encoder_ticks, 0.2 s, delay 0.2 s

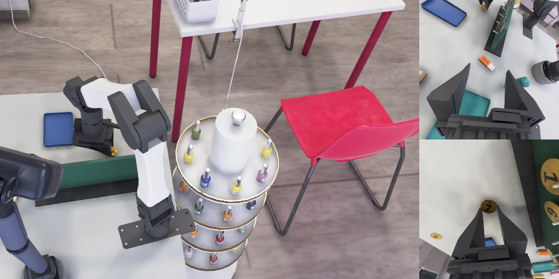R joints 19 11 116 53 90 -49, 330 -241 820, 1 0 -100, -93 36 -1, 31. L joints 9 -5 141 37 34 112, 276 101 901, -5 -83 -56, -98 -6 18, 75. Camera -519 -63 2046, 52 -30 -80, -35 -93 13
2269,2172,3371,2646,3073,1486,31,2149,1989,3652,2466,2439,3320,75

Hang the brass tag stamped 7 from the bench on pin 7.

2290,2180,3315,2696,3073,1641,24,2149,1989,3652,2466,2439,3320,75
